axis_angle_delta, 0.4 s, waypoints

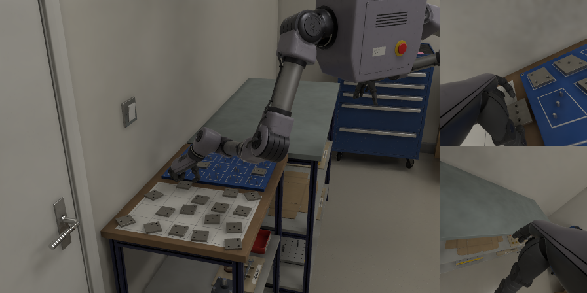R 363 -402 196, 0 0 -100, 100 0 0, 96, tips 15 -12 123, 26 105 124, 5 106 125, -16 106 122, -40 102 103. L 362 487 21, 11 -10 -99, -59 -81 2, 37, tips 15 -11 115, 24 -82 116, 5 -44 74, -11 -40 66, -27 -38 59. Base. Camera -1032 1054 809, 82 -42 -40, -47 -88 -2

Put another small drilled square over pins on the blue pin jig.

right position: 0.0 0.0 0.0
left position: 0.0 0.0 -2.1; gripper: 3.4; thumb: 0.1 -0.3 -0.4; index: 0.0 0.3 -0.4; middle: 0.0 0.0 0.0; ring: 0.0 0.0 0.0; little: 0.0 0.0 0.0
base: 0.0 0.0 0.0
